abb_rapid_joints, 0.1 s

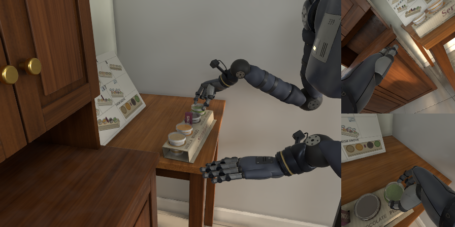R joints -10 12 -5 129 -14 -79 76, 458 -261 879, 41 26 -87, 54 -84 0, 36, tips 15 12 124, 15 79 125, 7 45 63, -10 43 56, -22 42 51. L joints -22 57 -43 137 -35 -56 77, 320 199 828, 31 -3 -95, -95 11 -31, 31, tips 55 -104 74, 27 -144 97, 4 -155 100, -18 -145 97, -40 -123 85. Torso joints 738. Base. Camera 394 803 1302, 16 -90 -40, -99 -17 -1
T_ROB_R: MoveAbsJ [-10.1,11.6,-5.2,129.2,-14.5,-79.4,76.0], vmax, fine, tool0;
T_ROB_R: g_MoveTo 35.6;
T_ROB_R: Set_thumb [15.3,11.5,124.5];
T_ROB_R: Set_index [15.5,79.3,125.4];
T_ROB_R: Set_middle [6.6,44.9,62.7];
T_ROB_R: Set_ring [-10.1,43.1,55.7];
T_ROB_R: Set_little [-21.9,41.5,50.5];
T_ROB_L: MoveAbsJ [-21.9,56.5,-42.5,136.7,-35.4,-55.7,77.2], vmax, fine, tool0;
T_ROB_L: g_MoveTo 31.0;
T_ROB_L: Set_thumb [55.5,-103.6,74.5];
T_ROB_L: Set_index [26.6,-143.9,96.5];
T_ROB_L: Set_middle [4.0,-155.4,99.9];
T_ROB_L: Set_ring [-17.7,-145.4,97.4];
T_ROB_L: Set_little [-40.2,-122.8,85.0];
Set_torso [738.4];
Set_base [0.0,0.0,0.0];

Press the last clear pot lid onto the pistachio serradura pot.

T_ROB_R: MoveAbsJ [-10.2,13.2,-6.2,128.6,-14.3,-78.9,77.9], vmax, fine, tool0;
T_ROB_R: g_MoveTo 20.0;
T_ROB_R: Set_thumb [16.5,35.7,120.4];
T_ROB_R: Set_index [17.3,55.7,120.6];
T_ROB_R: Set_middle [6.6,44.9,62.6];
T_ROB_R: Set_ring [-10.2,43.4,55.4];
T_ROB_R: Set_little [-21.5,41.5,50.5];
T_ROB_L: g_MoveTo 31.4;
T_ROB_L: Set_index [26.7,-143.8,96.6];
T_ROB_L: Set_middle [4.2,-155.8,99.6];
T_ROB_L: Set_ring [-18.3,-145.5,97.3];
T_ROB_L: Set_little [-40.3,-122.1,85.8];
Set_base [-0.1,0.0,0.0];
